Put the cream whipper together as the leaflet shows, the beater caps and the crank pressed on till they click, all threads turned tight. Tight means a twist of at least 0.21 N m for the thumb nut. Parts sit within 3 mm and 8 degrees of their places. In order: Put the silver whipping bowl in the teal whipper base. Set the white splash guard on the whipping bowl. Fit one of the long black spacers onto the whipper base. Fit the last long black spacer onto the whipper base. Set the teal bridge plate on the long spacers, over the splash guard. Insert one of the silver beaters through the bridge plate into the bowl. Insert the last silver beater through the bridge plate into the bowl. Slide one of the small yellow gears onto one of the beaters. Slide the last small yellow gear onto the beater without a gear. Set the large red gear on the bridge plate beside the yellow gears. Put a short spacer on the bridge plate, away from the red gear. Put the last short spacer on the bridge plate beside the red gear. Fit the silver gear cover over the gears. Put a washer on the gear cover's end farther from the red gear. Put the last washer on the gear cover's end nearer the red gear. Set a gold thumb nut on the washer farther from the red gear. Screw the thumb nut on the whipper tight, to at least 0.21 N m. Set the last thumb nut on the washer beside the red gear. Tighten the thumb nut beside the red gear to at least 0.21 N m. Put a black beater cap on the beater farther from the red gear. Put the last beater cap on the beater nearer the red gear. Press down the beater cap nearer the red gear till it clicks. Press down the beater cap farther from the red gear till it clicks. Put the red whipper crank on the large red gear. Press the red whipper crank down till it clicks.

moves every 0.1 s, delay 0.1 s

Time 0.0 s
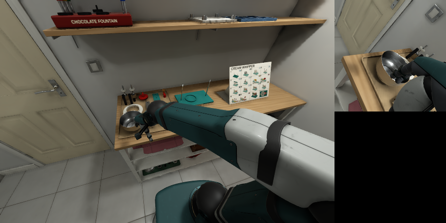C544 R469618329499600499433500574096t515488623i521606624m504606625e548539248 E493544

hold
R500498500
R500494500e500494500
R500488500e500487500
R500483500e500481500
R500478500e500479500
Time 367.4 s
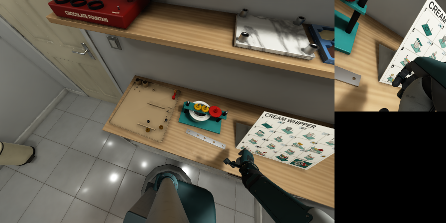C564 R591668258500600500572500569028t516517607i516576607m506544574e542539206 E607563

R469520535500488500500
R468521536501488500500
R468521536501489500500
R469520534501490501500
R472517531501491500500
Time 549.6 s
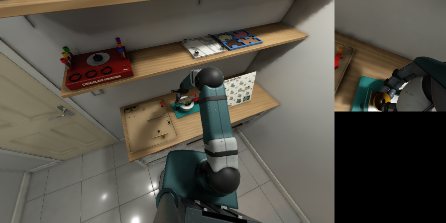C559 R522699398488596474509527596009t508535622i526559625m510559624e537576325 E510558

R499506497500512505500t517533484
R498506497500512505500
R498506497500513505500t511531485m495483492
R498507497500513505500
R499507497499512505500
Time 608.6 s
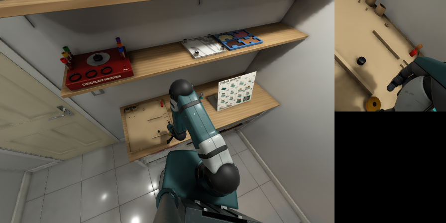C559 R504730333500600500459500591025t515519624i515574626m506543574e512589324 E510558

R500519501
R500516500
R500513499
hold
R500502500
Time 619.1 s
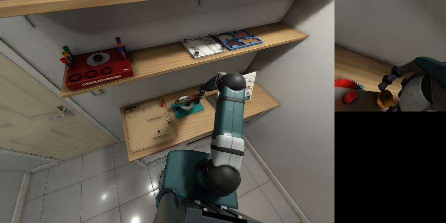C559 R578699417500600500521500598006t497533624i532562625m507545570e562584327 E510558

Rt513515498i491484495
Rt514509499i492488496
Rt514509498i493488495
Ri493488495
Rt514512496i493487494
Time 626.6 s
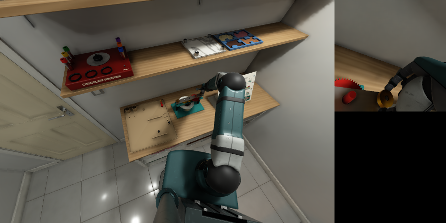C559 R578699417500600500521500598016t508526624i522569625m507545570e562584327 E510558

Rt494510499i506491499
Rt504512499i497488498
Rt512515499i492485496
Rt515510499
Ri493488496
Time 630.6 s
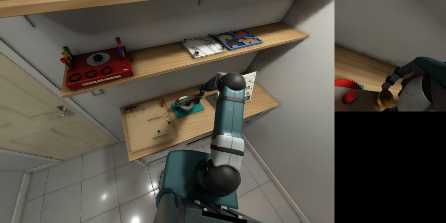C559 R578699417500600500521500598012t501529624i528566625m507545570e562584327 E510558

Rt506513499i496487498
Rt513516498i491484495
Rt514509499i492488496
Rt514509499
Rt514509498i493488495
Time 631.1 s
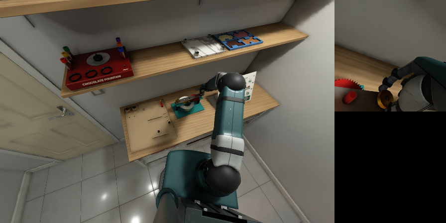C559 R578699417500600500521500598002t501535624i528560626m507545570e562584327 E510558

Rt514511496
Rt514513496i493487494
Rt514514495i494486494
Ri494485494
Rt512517494i495484494
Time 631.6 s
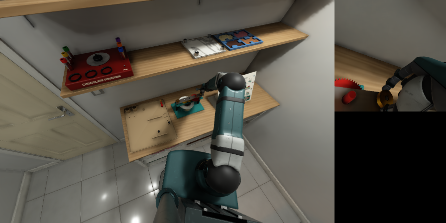C559 R578699417500600500521500598009t508530624i522565626m507545570e562584327 E510558

Rt511518494
Rt504500499i496500499
Rt502498499i499503500
Rt500496499i499504500
Rt497498500i502503500
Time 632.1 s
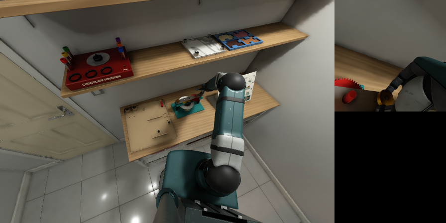C559 R578699417500600500521500598015t515527624i515568626m507545570e562584327 E510558

Rt491500500i509500500
Rt485505500i514495500
Rt485508500i515492500
Rt492509500i508491499
Rt502512499i499489498
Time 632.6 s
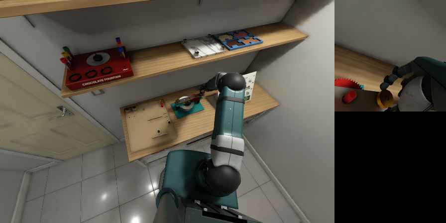C559 R578699417500600500521500598009t499530624i531564626m507545570e562584327 E510558

Rt511515498i493485496
Rt513515498i491484495
Rt514509499i493488496
Rt514509498i493488495
Rt515510498i493488495
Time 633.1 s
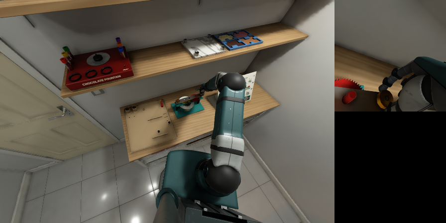C559 R578699417500600500521500598002t501535624i529560626m507545570e562584327 E510558

Rt515512496i493487494
Rt515513495i493486494
Ri493485494
Rt514516494i494484494
Ri496484494
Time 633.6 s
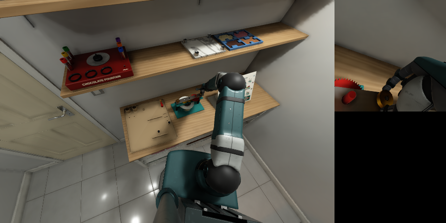C559 R578699417500600500521500598011t508529624i520565626m507545570e562584327 E510558

Rt510519494
Rt504500499i498502499
Rt502497499i498504499
Rt500497500i500503500
Rt494499500i506501500
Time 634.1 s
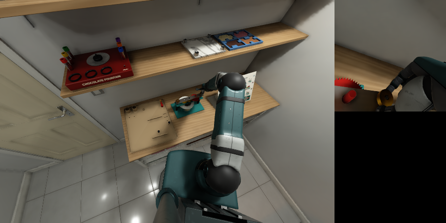C559 R578699417500600500521500598016t514526624i515569625m507545570e562584327 E510558

Rt487503500i512497500
Rt484508500i515493500
Rt488509500i511491500
Rt498511499i503490499
Rt508514499i495487497
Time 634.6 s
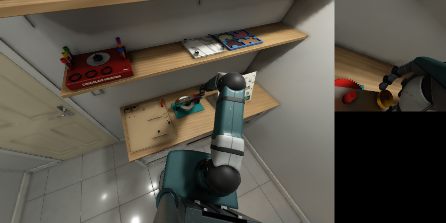C559 R578699417500600500521500598006t497532624i531563625m507545570e562584327 E510558

Rt513515498i491484495
Rt515509499i492487496
hold
Rt515510498i493487495
Rt515511497i493486494
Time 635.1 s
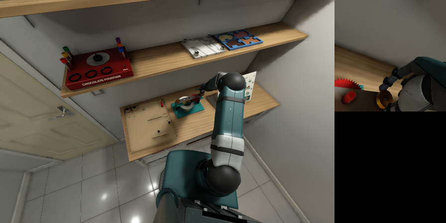C559 R578699417500600500521500598004t502534624i528562626m507545570e562584327 E510558

Rt515513496i493486494
Rt515514495i493485494
Rt514515494i494484494
Rt513517494i495483494
Rt511518494
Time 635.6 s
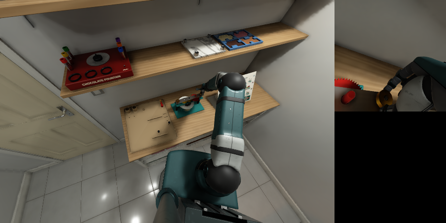C559 R578699417500600500521500598011t510530624i518566626m507545570e562584327 E510558

Rt505500500i498500500
Rt503497500i500503500
Rt501496499i500504499
Rt497498499i504502499
Rt489501500i510499500
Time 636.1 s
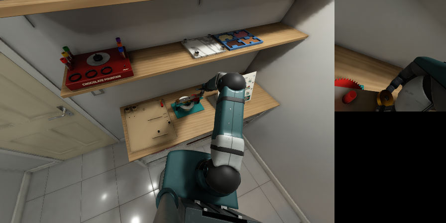C559 R578699417500600500521500598016t515526624i515570625m507545570e562584327 E510558

Rt484506500i515494500
Rt485509500i513491500
Rt494510499i506491499
Rt504512499i497488498
Rt512515498i492485496
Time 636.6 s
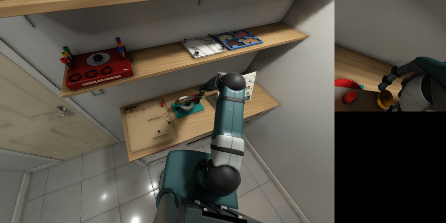C559 R578699417500600500521500598003t498535624i531561625m507545570e562584327 E510558

Rt515509499
Rt514509499i493488496
Rt514509498
Rt514511497i493487494
R500501499t514512496i493487494
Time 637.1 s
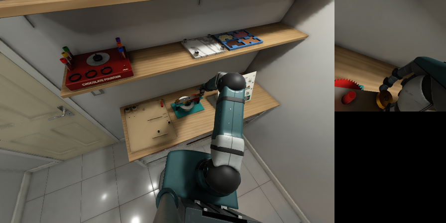C559 R578699417500600500521500598005t503533624i528561626m507545570e562584327 E510558

Rt514514495i493486494
Rt513515495i493485494
Rt513516494
hold
Rt504500499i497500499
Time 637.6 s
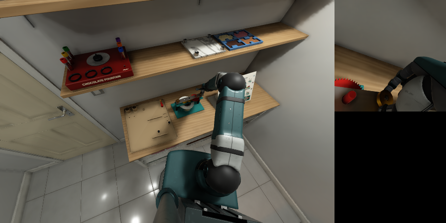C559 R578699417500600500521500598011t512529624i517566626m507545570e562584327 E510558

Rt502498500i498502500
Rt501496500i498504500
Rt499497500i501503500
Rt492499500i507500500
Rt486504500i513496500
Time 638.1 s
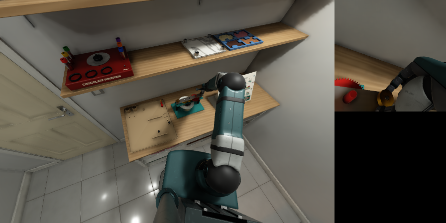C559 R578699417500600500521500598017t514525624i516570625m507545570e562584327 E510558

Rt484508500i515492500
Rt490509499i510491499
Rt500511499i501489498
Rt510514498i494486496
Rt513515498i491484495
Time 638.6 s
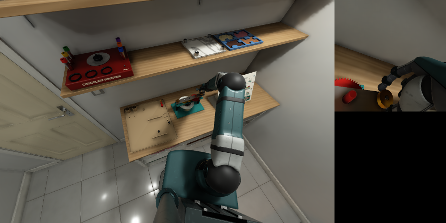C559 R578699417500600500521500598001t499536624i531560625m507545570e562584327 E510558

Rt514509499i492488496
hold
Rt514509498i493488495
Rt514511497i493487495
Rt515513495i493487494
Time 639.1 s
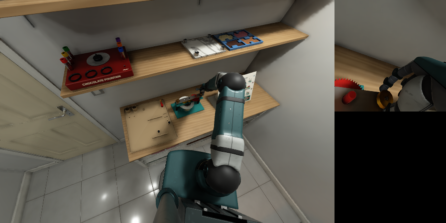C559 R578699417500600500521500598005t503533624i527562626m507545570e562584327 E510558

Ri493486494
Rt514516494i494484494
hold
Rt510518494i498483495
Rt503500499i498501499
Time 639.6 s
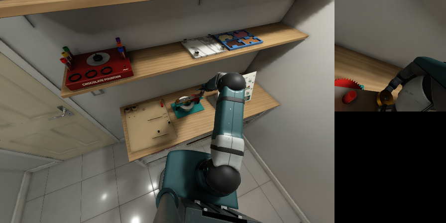C559 R578699417500600500521500598012t513529624i517566626m507545570e562584327 E510558

Rt501497499i498504499
R500500500t500497499i500504499
Rt495498500i505501500
Rt488502500i511498500
Rt484507500i515493500
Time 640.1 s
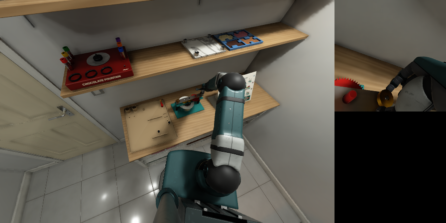C559 R578699417500600500521500598017t512525624i518570625m507545570e562584327 E510558

Rt486509500i513492500
Rt496510500i505491500
Rt506513499i496487498
Rt513515498i491484495
Rt515510499i492487496
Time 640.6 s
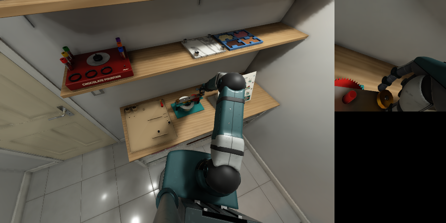C559 R578699417500600500521500598001t499536624i531560626m507545570e562584327 E510558

hold
Rt514510498i493487495
Rt515511497i493487494
Rt515512496i492486494
Rt515514495i493486494
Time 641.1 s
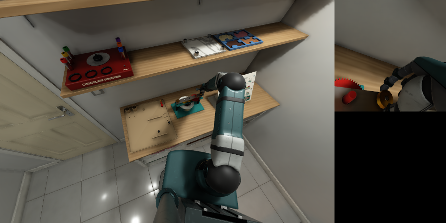C559 R578699417500600500521500598007t503532624i526563626m507545570e562584327 E510558

Rt515516494i494485494
Ri496483494
Rt511518494i497482494
Rt505500499i497500499
Rt503497499i498502499
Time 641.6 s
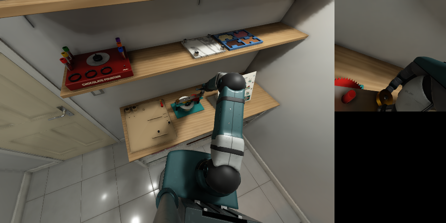C559 R578699417500600500521500598012t513529624i515566626m507545570e562584327 E510558

Rt502496500i500504500
Rt498498500i503502500
Rt491501500i509499500
Rt485505500i514495500
Rt485508500i514492500
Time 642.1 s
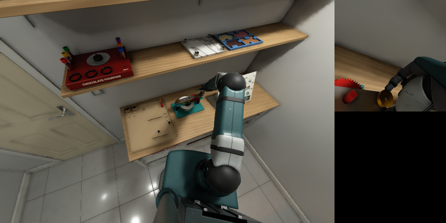C559 R578699417500600500521500598016t509526624i521569625m507545570e562584327 E510558

Rt492509500i508491500
Rt502512499i499489498
Rt511515498i493485496
Rt513515497i491484494
Rt515509499i493487496
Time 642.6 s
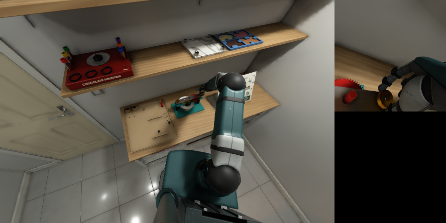C559 R578699417500600500521500598001t500536624i530560625m507545570e562584327 E510558

Ri493488496
Rt515510498i493487495
Rt514512496i492486494
Rt513514495i492486494
Rt513515494
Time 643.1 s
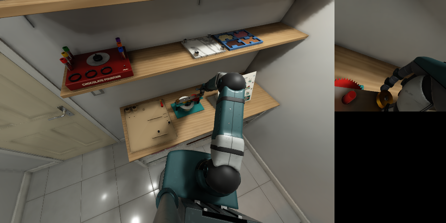C559 R578699417500600500521500598008t506531625i524564626m507545570e562584327 E510558

Rt512517494i495484494
hold
Rt509518494
Rt501499499i498501499
Rt501496499i499504499
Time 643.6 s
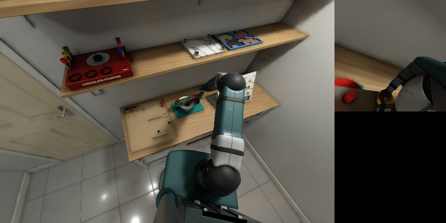C559 R578699417500600500521500598011t515529624i515566626m507545570e562584327 E510558

Rt498496499i500504499
Rt493498500i506501500
Rt486503500i512497500
Rt484507500i515493500
Rt488509500i511491500
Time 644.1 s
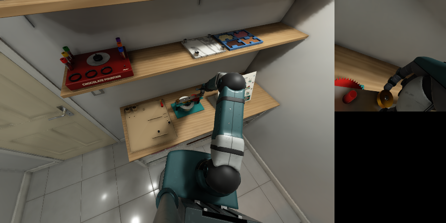C559 R578699417500600500521500598015t505527624i524568625m507545570e562584327 E510558

Rt498511500i503490499
Rt508514499i495487497
Rt513516497i491484495
Rt515509499i493488496
Ri493488496
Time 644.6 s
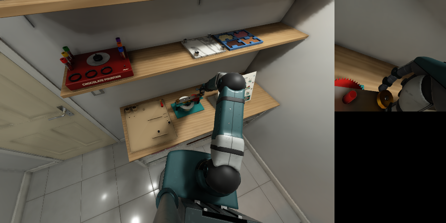C559 R578699417500600500521500598000t500537624i529560625m507545570e562584327 E510558

Rt514509498
Rt514511497i493487495
Rt514513495i493487494
Rt515514495i493486494
Rt514516494i494485494
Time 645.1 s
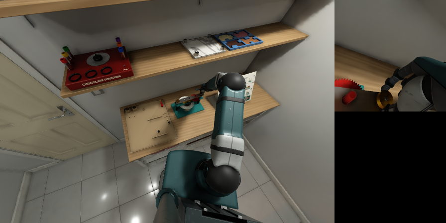C559 R578699417500600500521500598008t506531624i523564626m507545570e562584327 E510558

Rt513517494i496484494
hold
Rt503500499i497501499
Rt502497499i498503499
R500500500t501496500i499504500
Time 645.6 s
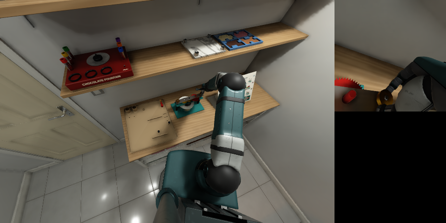C559 R578699417500600500521500598013t514528624i515567625m507545570e562584327 E510558

Rt497498500i504502500
Rt489501500i510499500
Rt484506500i514494500
Rt485509500i513492500
Rt494510500i507491500
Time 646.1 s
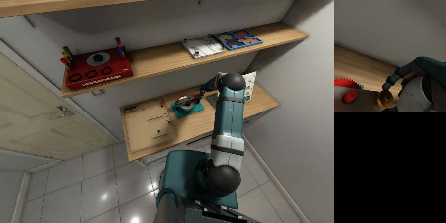C559 R578699417500600500521500598013t502528624i527567625m507545570e562584327 E510558

Rt505513499i498488498
Rt512515498i492485496
Rt515510499
hold
Rt514510498i493488495
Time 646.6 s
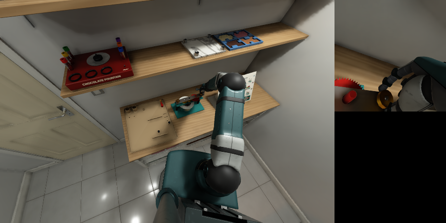C559 R578699417500600500521500598002t501536624i529560626m507545570e562584327 E510558

Rt514511497i492487494
Rt515512496i492487494
Rt515514495i493486494
Rt514515494i494485494
Rt513517494i495484494
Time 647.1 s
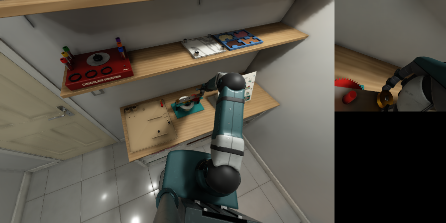C559 R578699417500600500521500598010t507530624i522565626m507545570e562584327 E510558

Rt512518494
Rt505501500i497500500
Rt503499499i499502500
Rt501497499i499504500
Rt499498499i502502499
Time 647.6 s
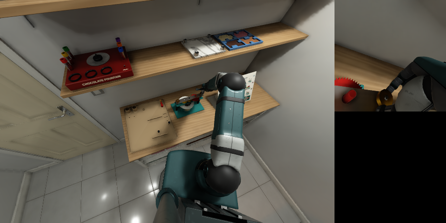C559 R578699417500600500521500598015t514527624i515569626m507545570e562584327 E510558

Rt493500500i508500500
Rt486504500i514496500
Rt484508500i515492500
Rt489509500i509491500
Rt500511500i500490499
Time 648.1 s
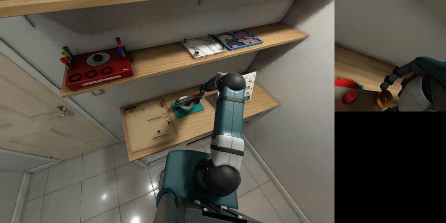C559 R578699417500600500521500598010t499530624i530565626m507545570e562584327 E510558

Rt510514498i494486496
Rt513515497i491484494
Rt515509499i493487495
Ri492487495
Rt515510498i493487495
